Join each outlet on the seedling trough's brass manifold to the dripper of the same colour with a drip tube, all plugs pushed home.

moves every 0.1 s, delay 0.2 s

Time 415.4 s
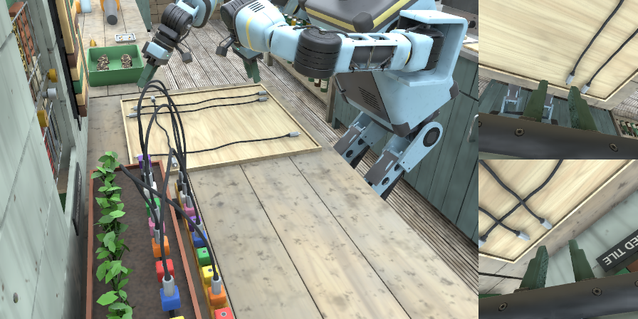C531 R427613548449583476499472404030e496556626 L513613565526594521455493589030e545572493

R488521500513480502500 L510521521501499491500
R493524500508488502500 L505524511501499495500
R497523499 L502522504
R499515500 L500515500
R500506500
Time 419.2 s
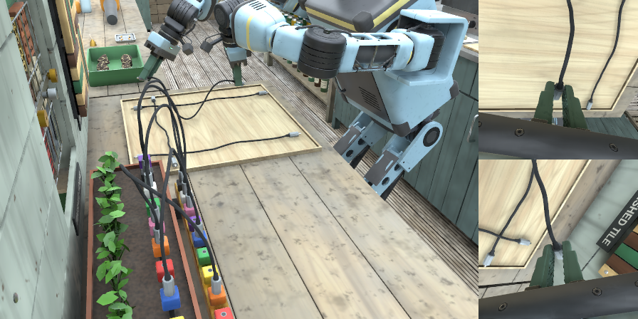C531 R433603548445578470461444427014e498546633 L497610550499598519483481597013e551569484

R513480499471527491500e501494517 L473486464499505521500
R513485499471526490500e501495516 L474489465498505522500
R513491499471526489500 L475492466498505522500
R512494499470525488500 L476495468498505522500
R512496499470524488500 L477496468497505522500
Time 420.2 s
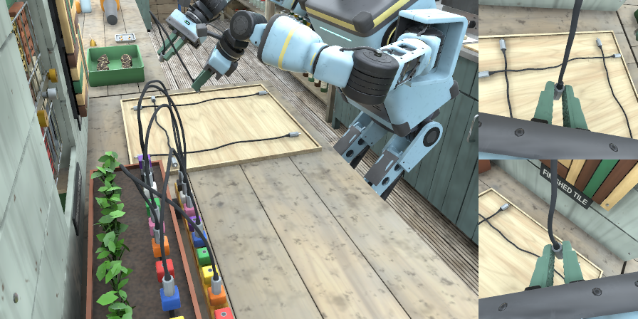C531 R448589547436557450425465556014e496549650 L469599512430569519517490598013e572577460

R506498500482511491500 L488496482497501512500
R503499500490506495500 L493498490498501506500
hold
hold
R500500500 L501501500500499500500
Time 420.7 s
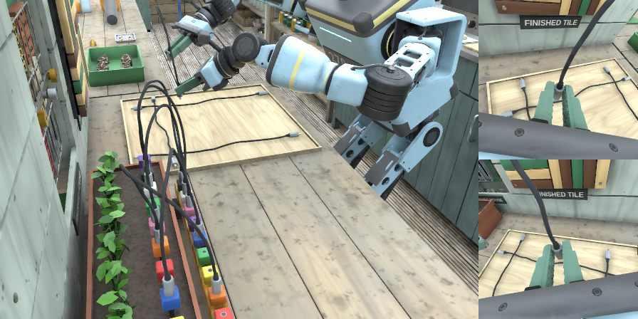C531 R451588546433550445436499577014e494554653 L462597501416551518521500598013e576582457

hold
L500500501500500500500
L500500501
B500503501
B501507502
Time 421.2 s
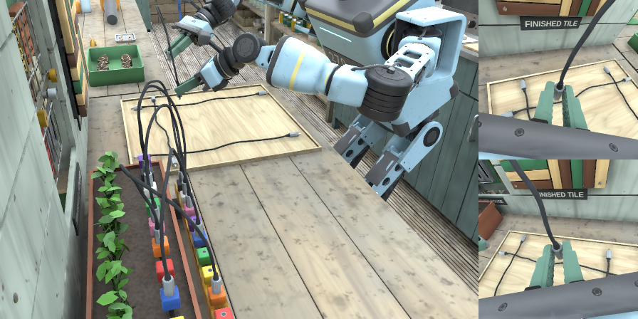C531 R452588546433550445437500577014e494554653 L462597501416551518521500598013e576582457

B502512504
B502517506
B503521508
B503525509
B504528510
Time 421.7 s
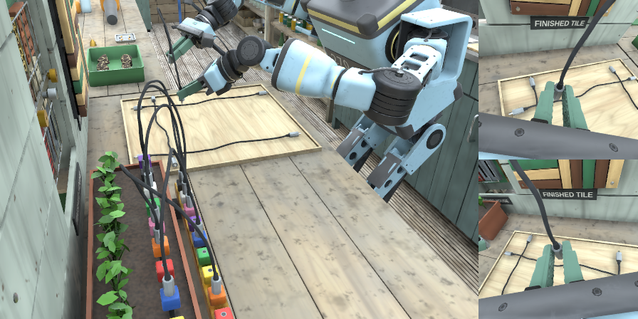C531 R454588537434550444435500576014e495554644 L466597492416551516519500598013e580582450

B504531511
B504534513
B504536513
B505537513
B505537513
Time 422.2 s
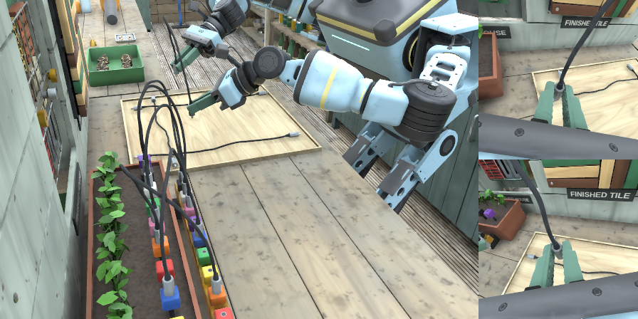C531 R462588513437550441432500573014e498554621 L475597468415551513515500599013e591582432

B504536514
B504535513
B504535513
B504533512
B504530511
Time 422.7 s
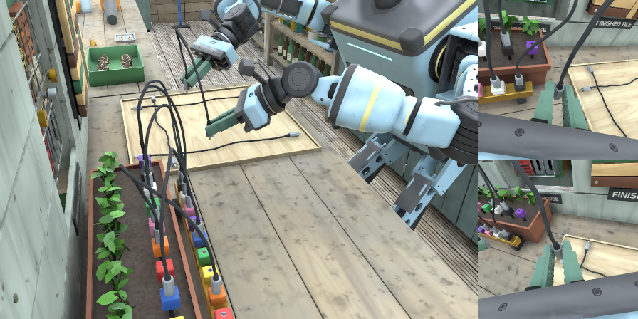C531 R471588486440550438428500570014e502554596 L487597442414551508510500600013e605582411

B504526509
B503522508
B502518507
B502514505
B501509503
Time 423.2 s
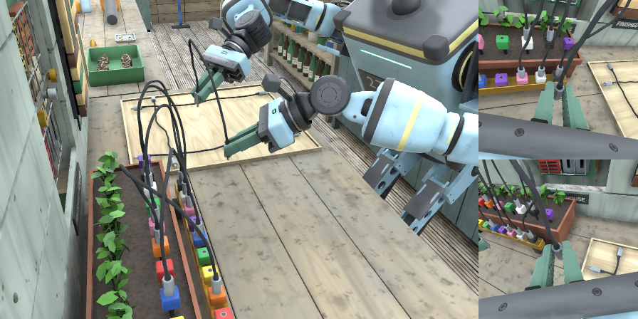C531 R479588467442550436426500567014e506554579 L496597424414551505506500600013e615582398

B501505502
B501503501
B502505502
B503510504
B505516506
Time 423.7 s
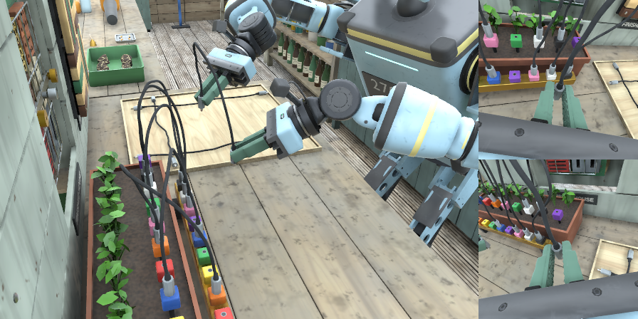C531 R480588463442550435425500566014e506554575 L498597420414551504505500600013e617582394

B508521508
B509525510
B510528511
B511531512
B512534513
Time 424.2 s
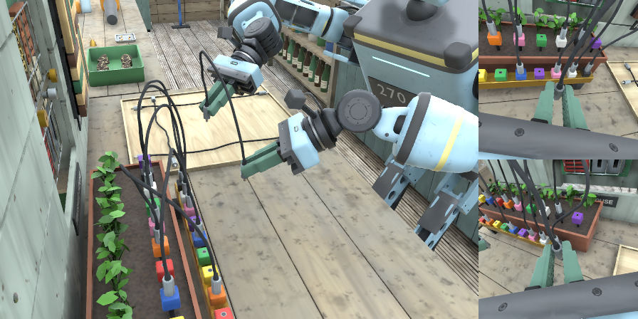C531 R485588448444550434423500564014e507554563 L503597406414551502502500600013e623582385

B512536513
B513537514
B513537514
B513536514
B512535514
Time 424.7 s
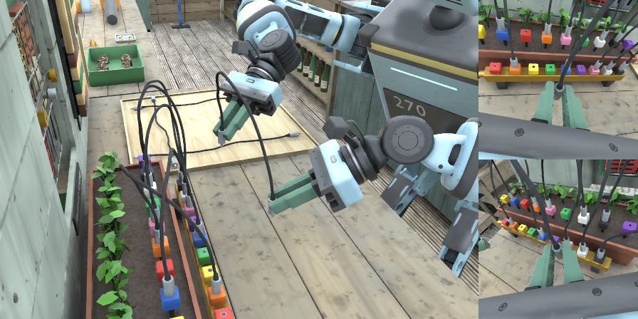C531 R495588418448550431420500560014e511554532 L516597377414551497497500600013e637582361

B512534513
B511532512
B510528511
B509524510
B507520508
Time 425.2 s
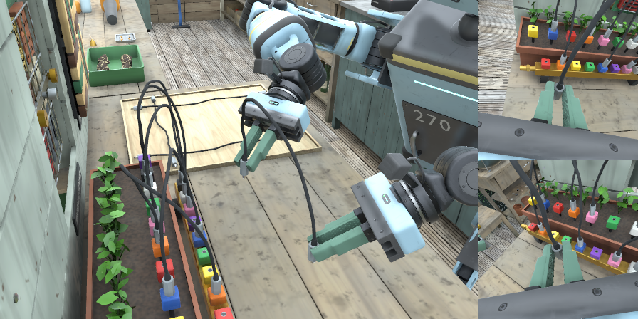C531 R505588393451550429417500556014e516554507 L528597353414551493492500600013e649582343

B505516506
B504511504
B503506502
hold
hold
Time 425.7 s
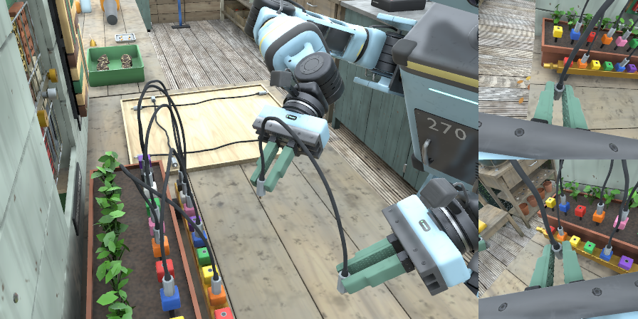C531 R510588382453550428416499554014e518554497 L533597343414551492490500600013e655582336

hold
hold
hold
hold
hold
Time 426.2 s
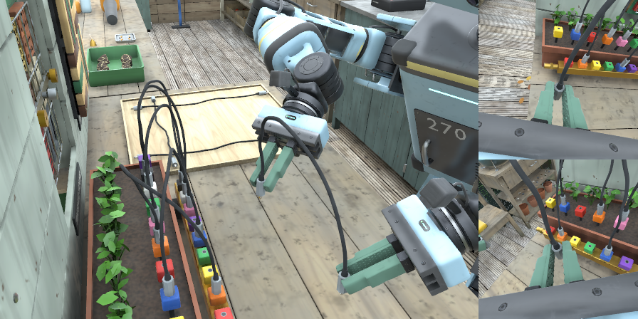C531 R509588382453550428416500554014e518554497 L533597343414551491490500599013e655582335

hold
R489501493501503499500 L489502501
R477503485502506498500 L476504503
R464505476502510498500 L461508505
R455506471502513498500e511506461 L453510506499501500500
R454506471502514498500e515506457 L452510507499501501500
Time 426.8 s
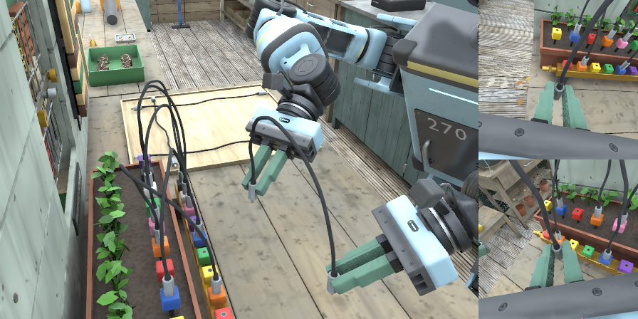C531 R503589378450553432420500559014e519555489 L526598344414551492490500600013e646583339

R457505473501513499500e517510457 L455509505
R463508475500510500500e517515460 L459511504
R468512478500507500500 L464513503
R477513483500505500500 L474513501
R487511490 L484512500
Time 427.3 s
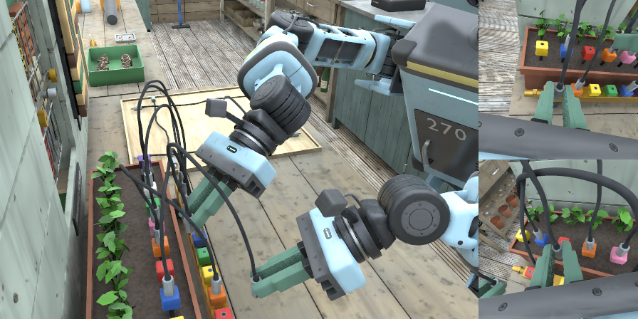C531 R480593363438556445435501576014e528562467 L502604347414551492491500600013e624584352

R494506495500500501500 L493507499
R498502499
L500500500500501500500
R500500500
hold
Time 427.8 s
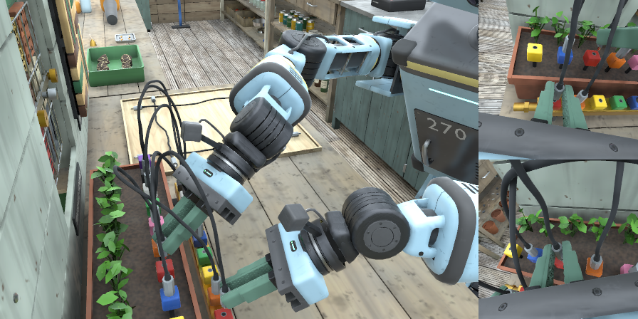C531 R474597359436556447437501577014e531565462 L496608347414550492491500600013e620586355

hold
R500503499 L499503500
R499506498499500500500 L497508500
R498508498 L497511500
R498508498 L497509500
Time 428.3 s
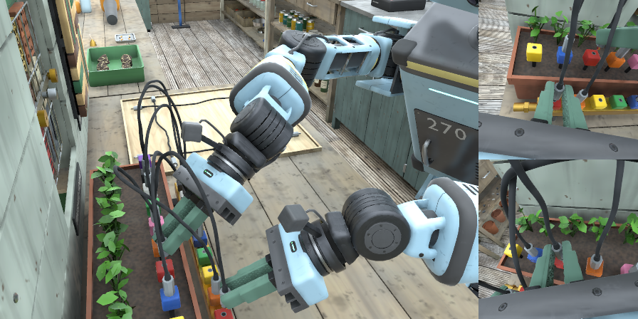C531 R474598359436556447437501577014e531566462 L495608347414550493492500600013e619586356

R500508499 L499508500500500499500
R500510499501500499500 L499511500
R500517499502500498500 L499517500500499497500
R500524499503500497500 L499523500500500496500
R500532499503500495500 L499530500501500494500
